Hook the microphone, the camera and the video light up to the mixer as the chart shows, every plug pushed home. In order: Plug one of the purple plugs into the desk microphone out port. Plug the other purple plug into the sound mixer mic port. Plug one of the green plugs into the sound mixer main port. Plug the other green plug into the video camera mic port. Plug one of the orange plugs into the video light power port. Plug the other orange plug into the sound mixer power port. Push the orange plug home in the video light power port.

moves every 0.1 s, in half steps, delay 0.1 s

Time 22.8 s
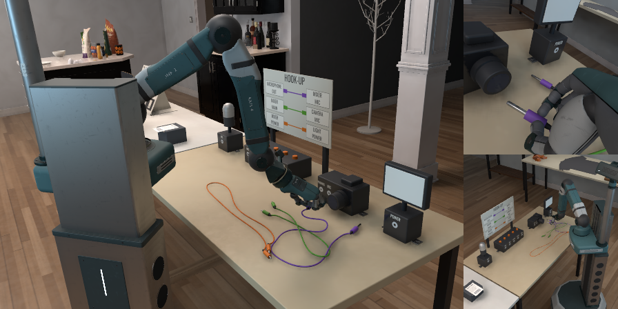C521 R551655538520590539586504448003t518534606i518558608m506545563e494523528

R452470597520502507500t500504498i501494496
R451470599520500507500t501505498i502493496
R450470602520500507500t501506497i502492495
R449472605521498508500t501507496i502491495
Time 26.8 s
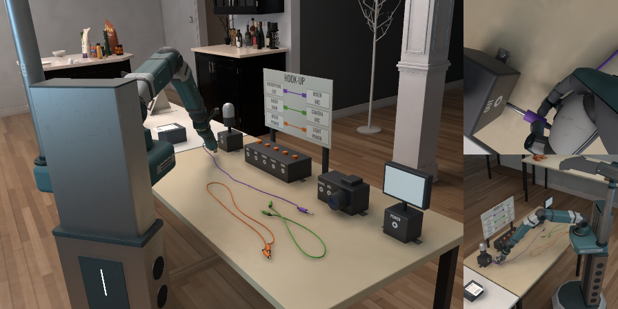C521 R466658707490544589534586461003t518534606i519558608m506545563e443549609

R502510514501504502500
R506510515501504502500
R513504514
R514502512
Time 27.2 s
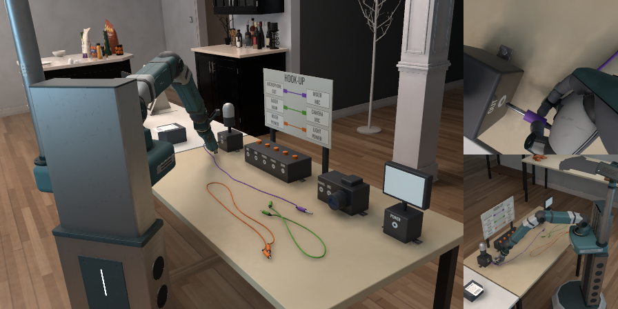C521 R467660710491544590531587461003t518534606i519558608m506545563e443552610

R512500508
R509500505
R505498502500500500500
R503498501
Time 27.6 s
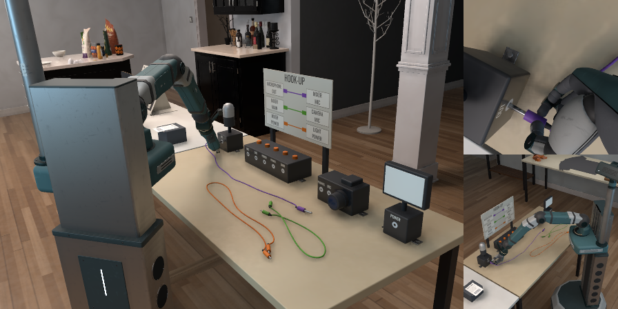C521 R469660711492544589531586461003t518534606i519558608m506545563e444555611

hold
hold
R503500501504500498500t501506497i501493496
R506500504506502499500t501509495i502491494
R509500507506502499500
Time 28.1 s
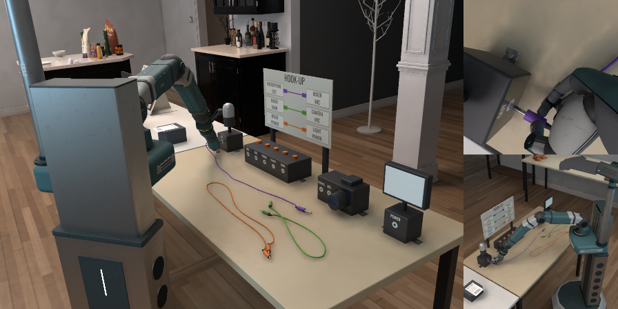C521 R470660712492543590532587461003t518534607i519558608m506545563e444555611

R513498510506502498500t501510495i502489495
R513496510t501513494i502487494
R512494508t502515492i502485492
Rt502517490i503484489
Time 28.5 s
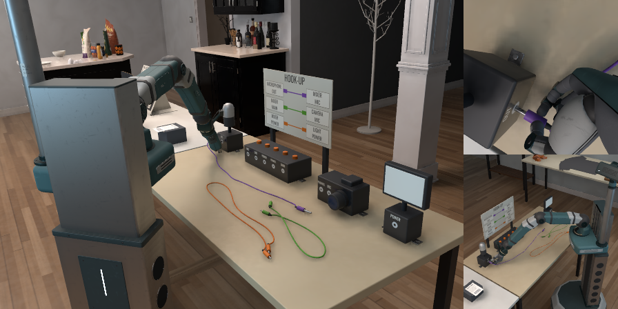C521 R471660713493540591532588464003t517534607i518557608m506545563e445556611

R506498504t503519489i504482488
R507496506t503521487i505480486
R509496507t503521486i504479485
R513496510499500498500
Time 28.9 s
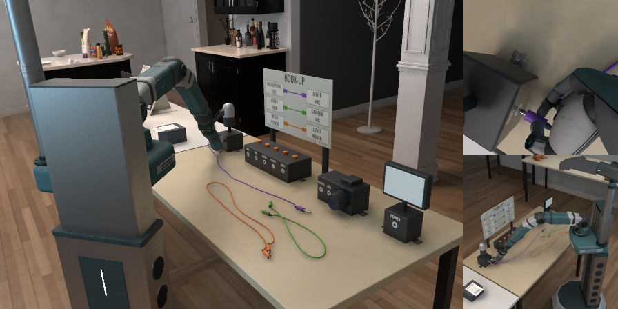C521 R472660713494540591532588464002t517534607i518558608m506545563e445557611

R518496512
R522494515499500498500
R522494517
R519494514
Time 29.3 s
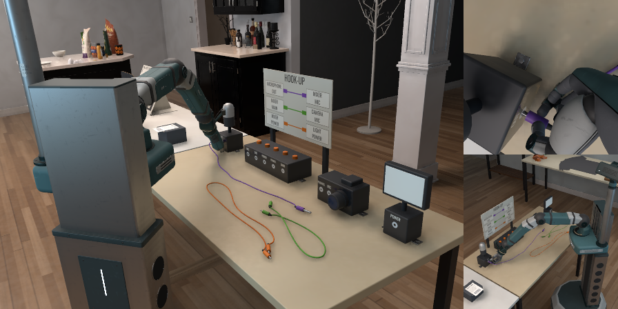C521 R474660714494541591532587463002t516534607i518558608m506545563e446559611

R514492512
R514492512
hold
hold
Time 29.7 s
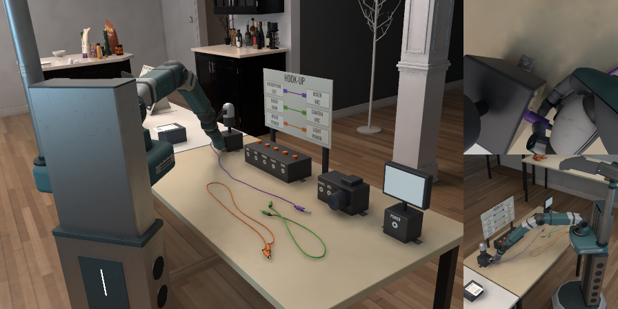C521 R475660715494542591532587462002t515534606i518558608m506545563e447560611

hold
R503496503500498500500
R495500498
R494500496
hold
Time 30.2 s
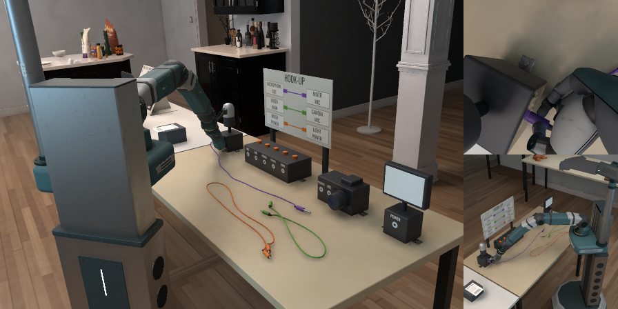C521 R475660715494542591532587462002t515534607i519558609m506545563e447560611

R495500498
hold
Rt503517490i503484489
Rt500506497i501494497
R498500501t499499500i500501500
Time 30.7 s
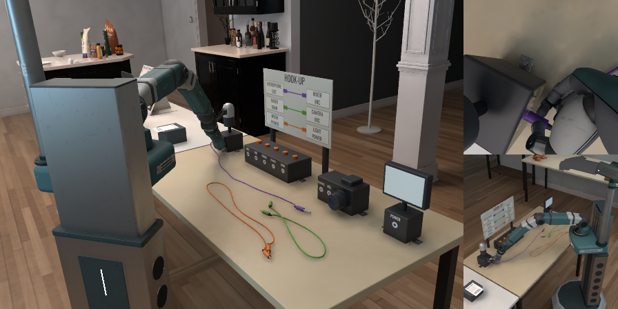C521 R475660715493542591532587462002t516534607i519557609m506545563e446559611

R500500500t499496501i499503500
Rt499494501i499505500
R502500499t500493500i499508499m500499505
R501498497t501498499i499505499m500498507
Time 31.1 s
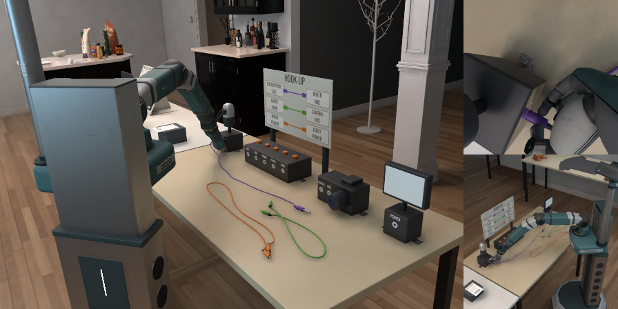C521 R475660715493542591533587462008t515530608i518561609m506545563e446560611

R502494490t502501499m500499509
R500490480m500500506
R498482466m500501504
R496478456500502500500i500499500
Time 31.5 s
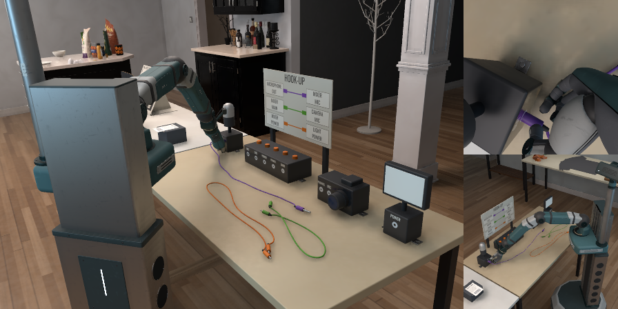C521 R475659712493542591533587462010t517529607i517565608m506543572e446557610

R494476457
R494480466m500500501
R497488482
hold
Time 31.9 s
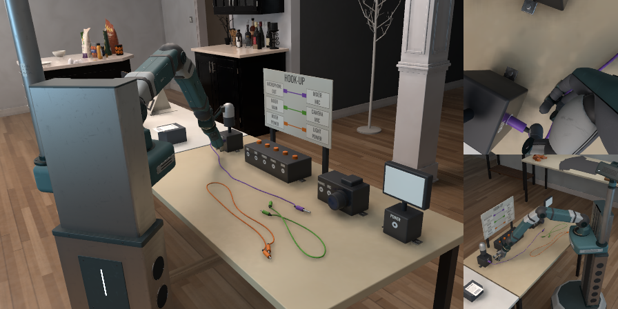C521 R474654704494542591532587462010t517530606i517565608m506543574e446546608

R500500500
hold
R501500497
R506496484499494494500
R516490467499486487500
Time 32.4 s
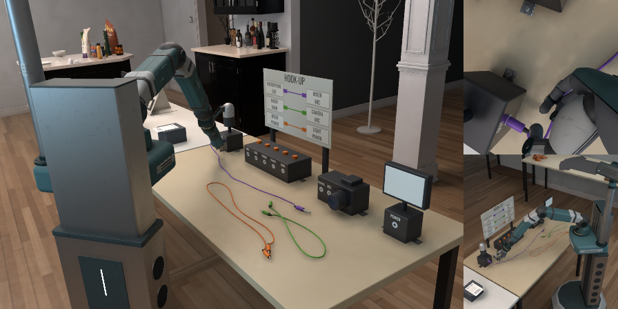C521 R474654703494542591533587462010t517530606i517565608m506543574e446545607

R529480442498474479500
R542474421494466470500
R550470404493460464500
R554470397492458460500
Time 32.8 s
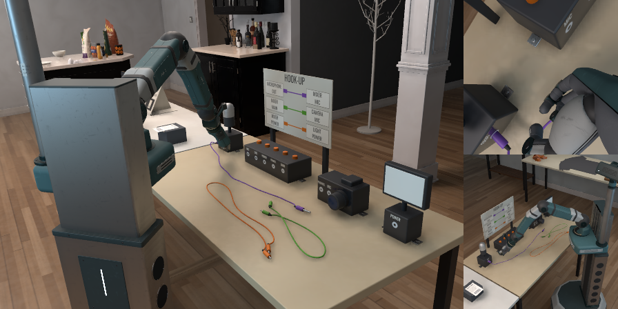C521 R480650690483546587555578469010t517530606i517565608m506543574e450536603

R554470392493458457500
R554472392495460452500
R554478392501462445500
R552480393504466439500
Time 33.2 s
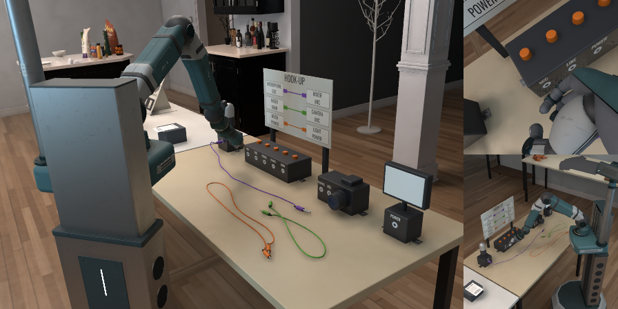C521 R491644666476557578584553487010t517530606i517565608m506543574e457524592

R548484394507472434500
R546486395506476428500
R546492395501480426500
R545494396496486424500
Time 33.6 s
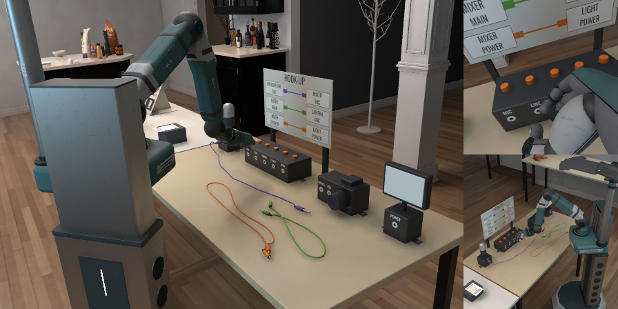C521 R502641644490564576599506508010t517530606i517565608m506543574e465521585

R544498394487490425500
R544502394476496428500
R546506395465498434500
R546508395456502443500
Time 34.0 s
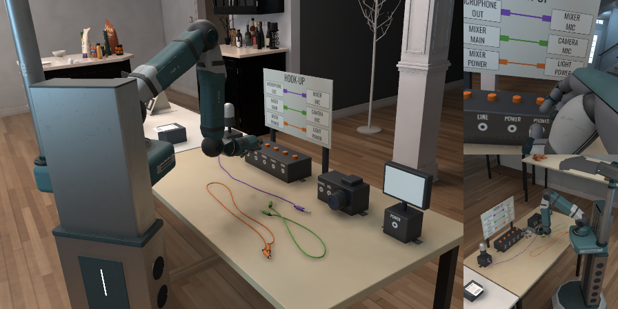C521 R512640621521571567589457518010t517530606i517565608m506543574e477528580

R549512396445502454500
R549516396437502464500
R552516397430500473500
R552518397426498486500
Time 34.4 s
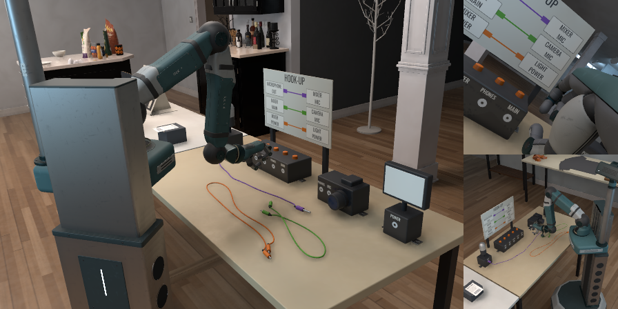C521 R523643598546582535572443539010t517530606i517565608m506543574e485529571

R554520398424494496500
R554522398423490503500
R551524402426486510500
R546522409436484514500
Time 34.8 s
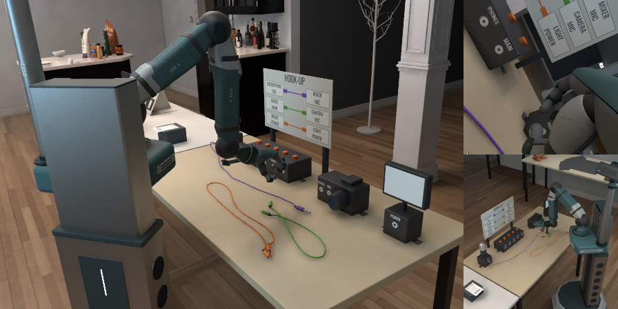C521 R534648576548587490567471568010t517530606i517565608m506543574e487522558

R535516430454486513500
R525508452470490511500
R513504475485496506500
hold
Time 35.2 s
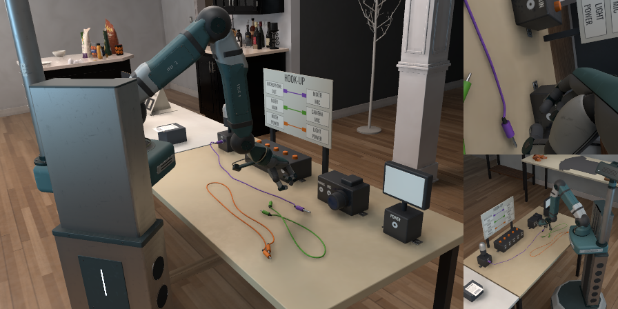C521 R540651562542585468561499579010t517530606i517565608m506543574e487518550

R501500497
R501500497500500500500
hold
R500502500
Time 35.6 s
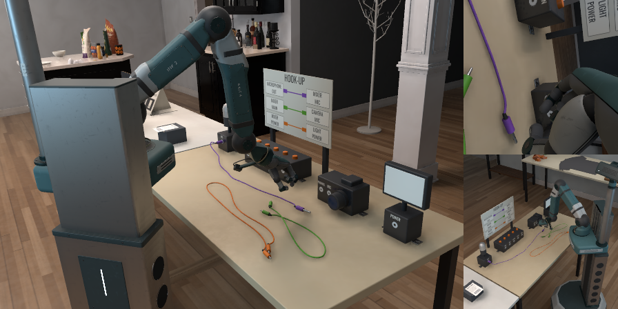C521 R540651561542585467562500579010t517530606i517565608m506543574e487518549

R507516501
R513532501
R523554499500502500500
R529568496
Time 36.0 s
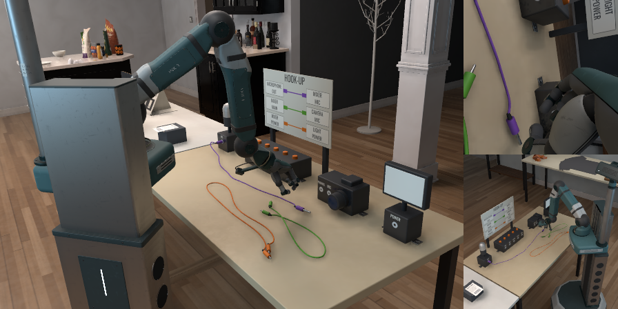C521 R542656561542585467562500579010t517530606i517565608m506543574e490521549

R528564494500502500500
R521548493500504500500
R514530492
R508518494
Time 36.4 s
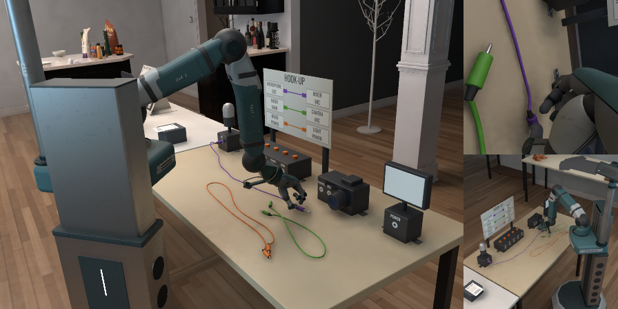C521 R548668560541585466564500577010t517530606i517565608m506543574e497533550

R503510497
hold
hold
R500498500
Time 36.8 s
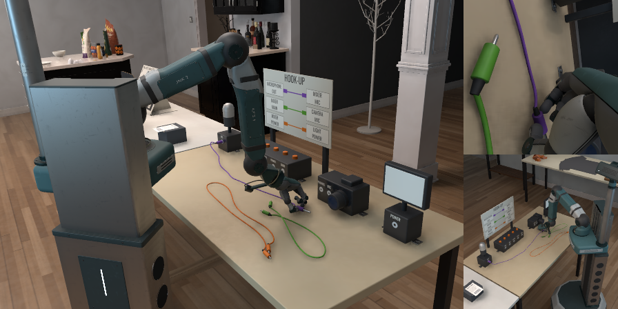C521 R548670559541585466564500577010t517530606i517565608m506543574e498536550

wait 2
Rt500505500i501495500
hold
Rt500504500i501494500
Rt500502500i500494500
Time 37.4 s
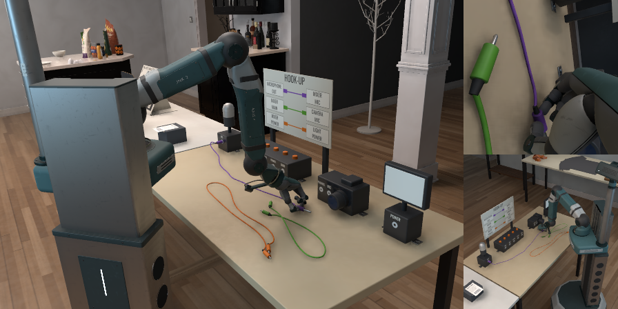C521 R548670559541585466564500577004t517533607i518561608m506543574e498536550

Rt500498499i500498499
Rt501502498i501496497m500500498
Rt501506496i501494496m500500497
Rt501507496i501494496m500500497
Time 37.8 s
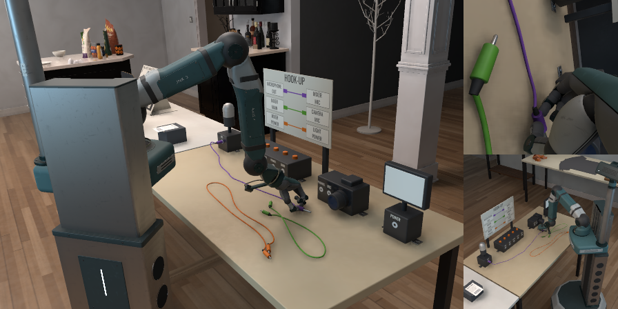C521 R548670559541585466564500577003t518533606i519558607m506543573e498536550

R500494500t500509496i501492496m500500497
R500486500m500500497
R500470500m500500497
R500454500m500500497
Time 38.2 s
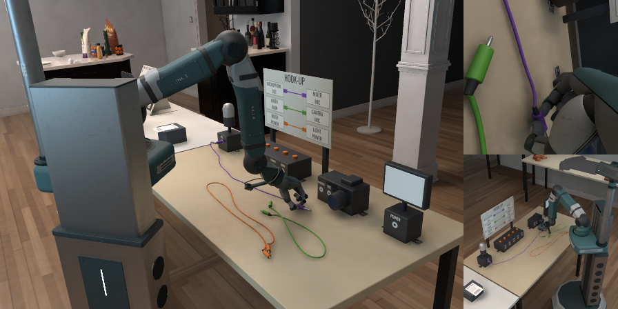C521 R548668559541585466564500577003t517533606i518558608m506544569e498534549

R500458500
R500478500t501508496m500500497
hold
Rm500500497
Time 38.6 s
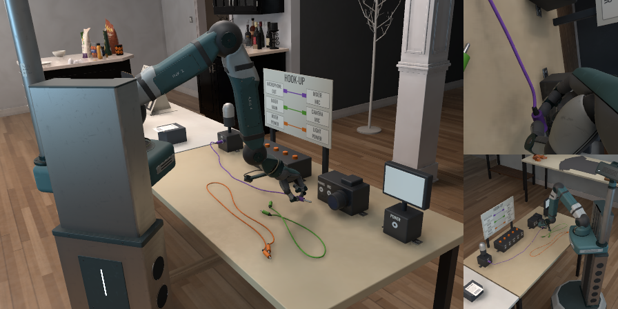C521 R548661560541585466564500577003t517533606i518558608m506544566e494528549

hold
R496496506500498500500t501510495i502491495m500501498
R491490519498494501500i502490495
R480480539494486502500m500501499
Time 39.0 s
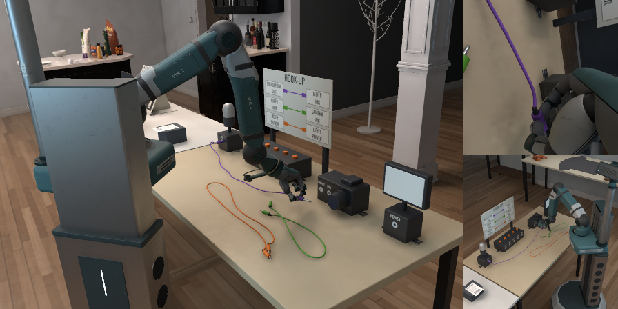C521 R548661560541585466563500578003t518534606i518558608m506544563e494528549

R467470560493478503500
R458462579491472504500
R452460590491468504500
R451460595491468504500
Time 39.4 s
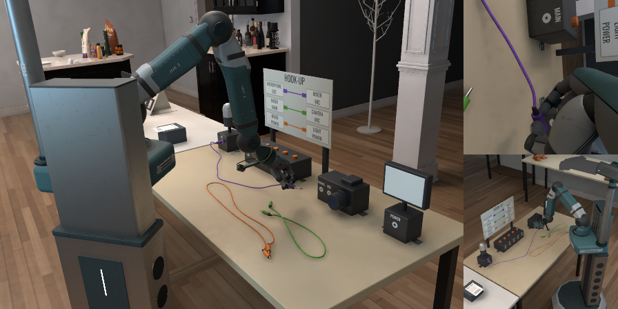C521 R541654574545584468549507587003t518533607i519558608m506545562e488521555

R450462596489466505500
R448466596488464503500
R447468599490464502500
R448472601490466502500
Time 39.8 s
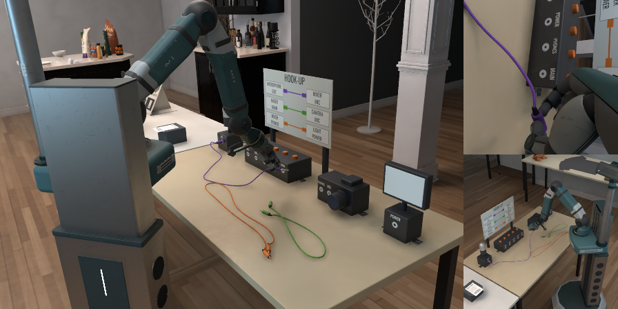C521 R531646593551582473526515595003t518533607i519558608m506545562e477514563

R448476601490466502500
R444482602488464503500
R444486602487464501500
R444492602489466500500
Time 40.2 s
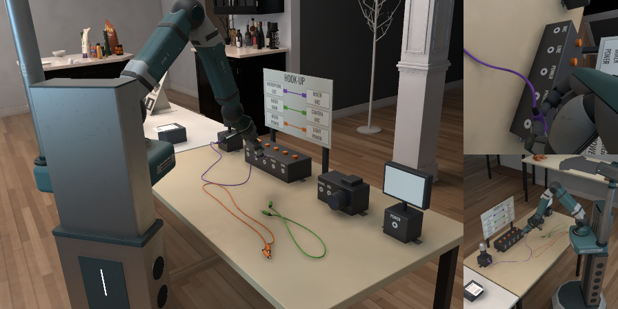C521 R521641614556581480500524597003t518533607i519558608m506545562e468510570

R444496602489466500500
R444502602489466500500
R442506603489466500500
R443510601490468498500
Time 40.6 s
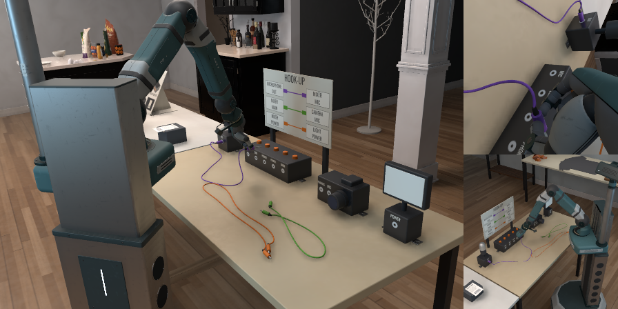C521 R510641635560579488477532592003t518533607i519558608m506545562e461512579

R443512601490468498500
R444516598491470499500
R447516595491474499500
R457514577493478499500
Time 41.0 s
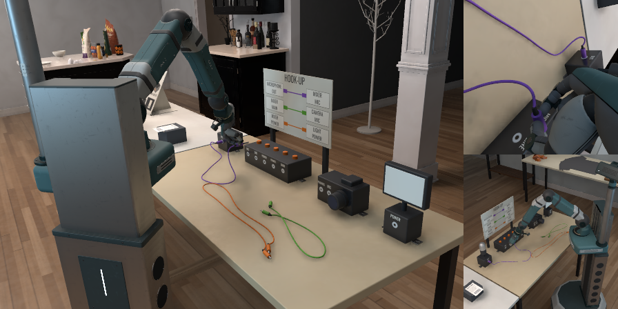C521 R499644656563578495457539582003t518533607i519558608m506545562e456519589

R468510553495484498500
R478506531497490499500
R488502514
hold
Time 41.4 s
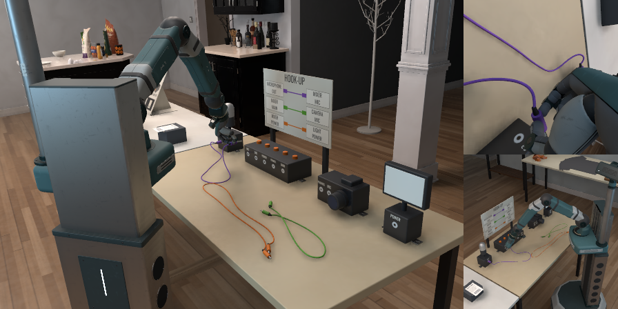C521 R494646666564577499450542575003t518533607i519558608m506545562e453525595

hold
hold
R503512497
R506526493
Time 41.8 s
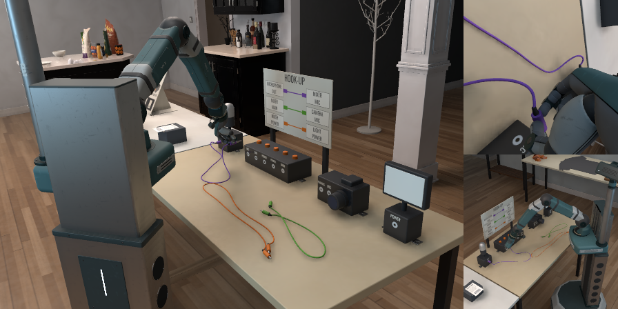C521 R493646667564577499450542575003t518533607i519558608m506545562e453525595

R512542486497500499500
R513552486
R515552485497498499500
R518542490497498499500
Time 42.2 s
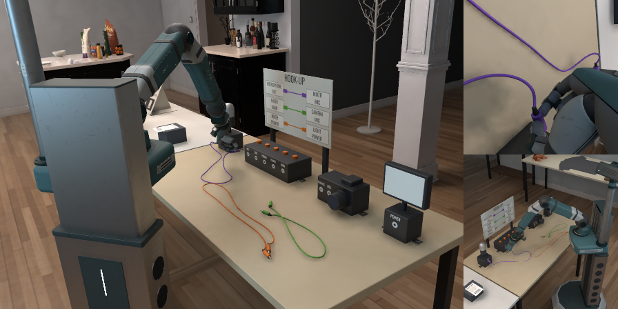C521 R496655664564577498450544575003t518533607i519558608m506545562e455530597

R519526498
R518512506499500498500
R515502509
R509500507
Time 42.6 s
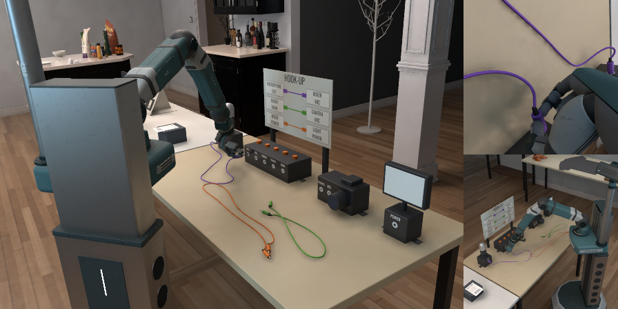C521 R500660664565576498450545574003t518533607i519558608m506545562e458535599

R506498504
hold
hold
hold
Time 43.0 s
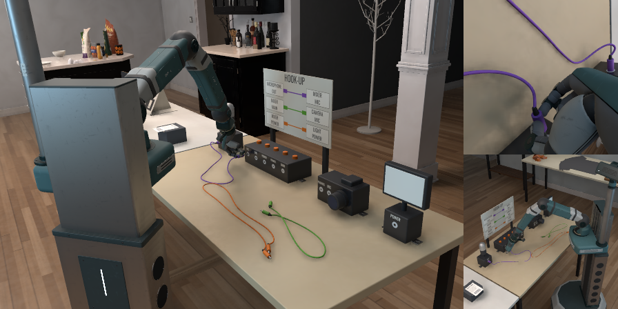C521 R501660665565576498450545574003t518533607i519558608m506545562e459536599

R503500501502500499500t502516491i503485492m500500501
R506500504504500498500t503521486i504481487
R511498506t503522486i504480487
R514498507t503523485i505479486
R511498506m500500499
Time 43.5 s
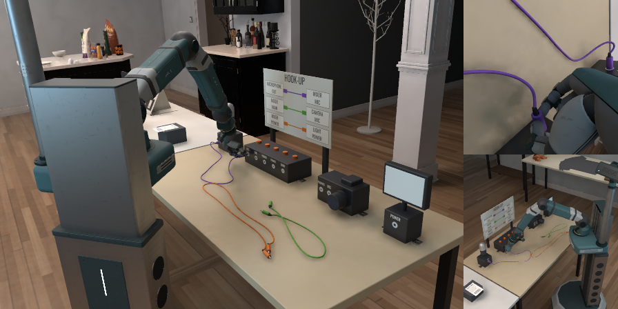C521 R502660665566575498450545574003t518534607i519558608m506545563e459536599

R511498506502500499500
hold
R508500503
R508500503
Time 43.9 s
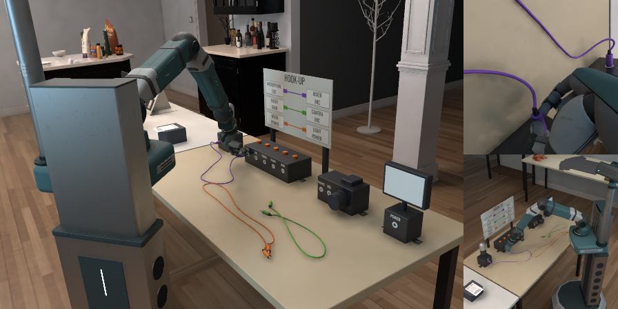C521 R503660666566575499450545574003t517534607i518558609m506545562e459537599

R511498504500500500500
R515498509
R520498511
R525498513
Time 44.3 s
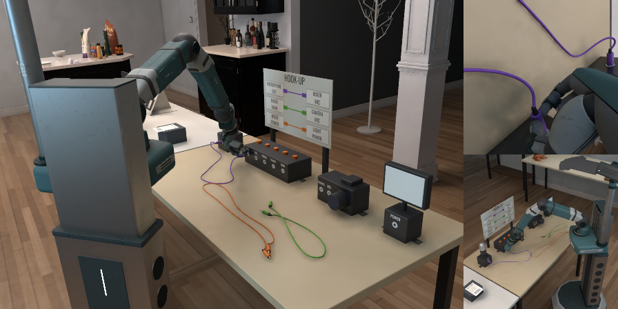C521 R504660667566575498450545574003t519534607i518558609m506545562e460538599

R525498513500502500500
R522498510
R516498506
R515498504
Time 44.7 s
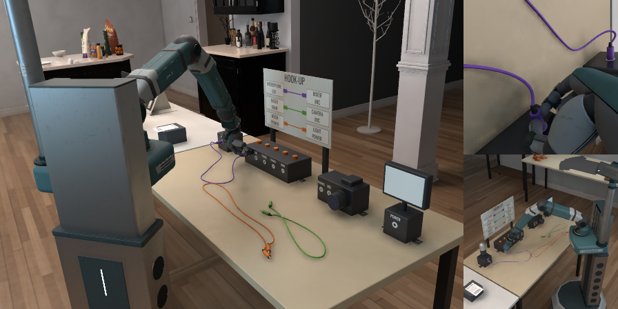C521 R506660668566575497451546574002t520534607i518558609m506545562e461539599

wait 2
R504500500502500499500
R496502495502498499500
R493502494
hold
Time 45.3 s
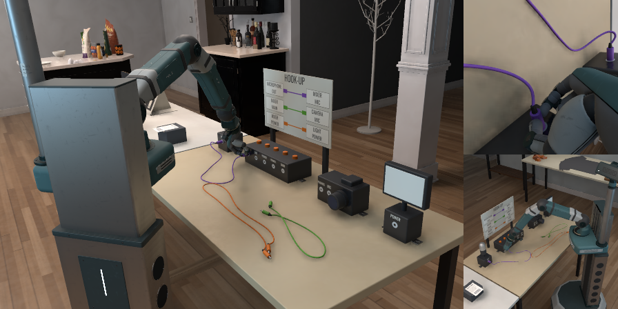C521 R506660668567575499450546574002t520534607i518558609m506545562e461539599

R495502498t501521486i505478483
hold
R497502497t501516490i504482488
Rt500506497i501494497
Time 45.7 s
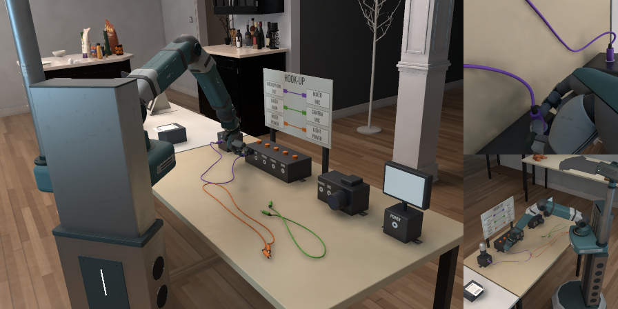C521 R506660668566575499451545574002t519534607i518558610m506545562e461539599

R497502499t500499500i500501500
R500502500t500496501i499504500
Rt500495501i499506500
R500500500t500493500i499508499m500499505
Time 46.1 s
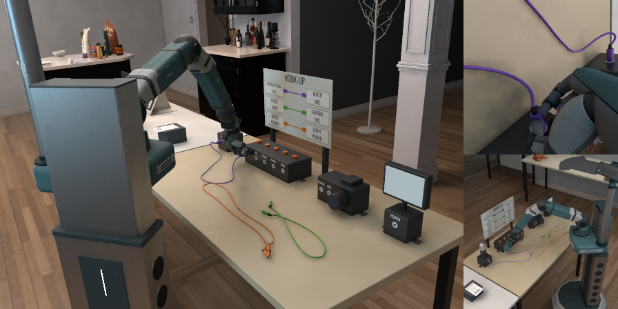C521 R506660668566575499450545574004t518533607i518559610m506545562e460539599

R497498499t500496499i500504498m500499506
R495492498t499500499m500501507
R488484497500498500500i500499499m500500506
R473470494502496499500m500500505
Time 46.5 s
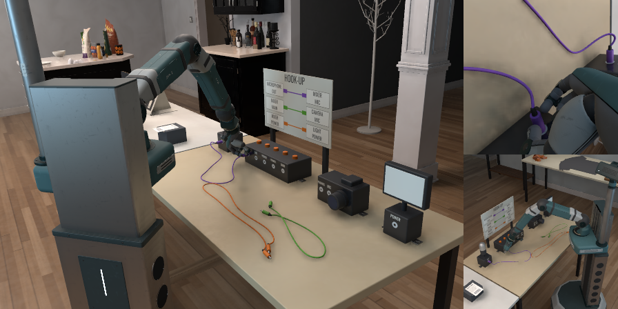C521 R505660668566575499450545574013t518527607i518566608m506544568e460538599

R462460488507496497500m500499504
R464454472523502492500m500500502
R473458453539510490500
R488464427554520488500m500500501
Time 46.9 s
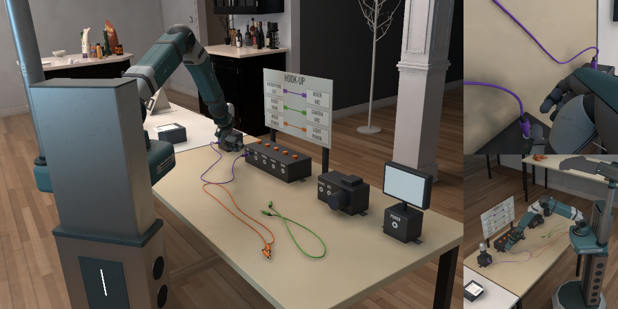C521 R499652665568573505451541577010t517529607i517565608m506544573e456529596

R501468406563528490500
R508470388563534495500
R513474377559536501500
R514480376553536506500
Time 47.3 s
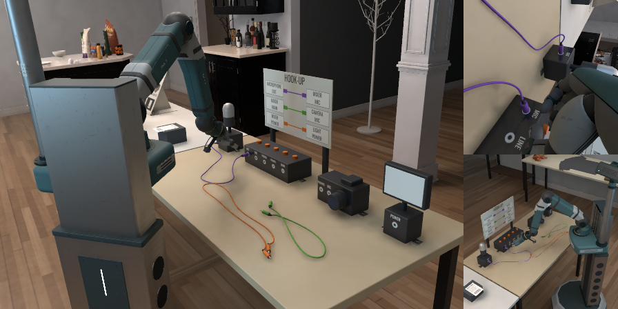C521 R498644647575563520469507595010t517529607i517565608m506543574e457521590

R516488384546532506500
R513494409537524504500
R511498439524516501500
R508500468513508499500
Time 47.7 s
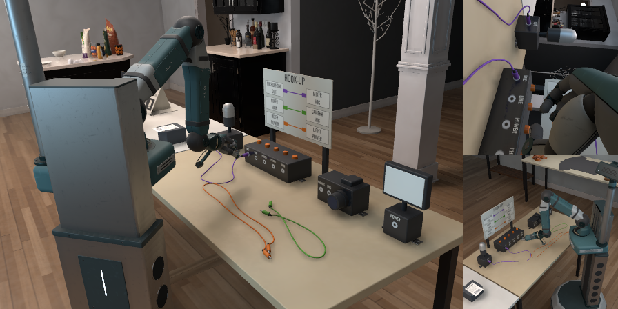C521 R499640625577559523491474596010t517529607i517565608m506543574e466525588

R505502487
hold
hold
hold
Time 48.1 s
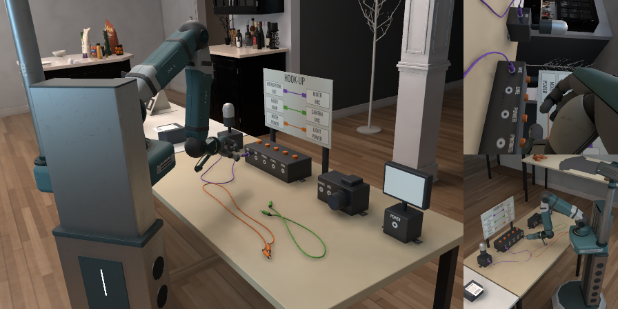C521 R500640621578557524494468595010t517529607i517565608m506543574e469528588

hold
R502500499500500500500
hold
R502500499
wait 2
R501500502 B500500498
B497500491
R500500500 B493500477
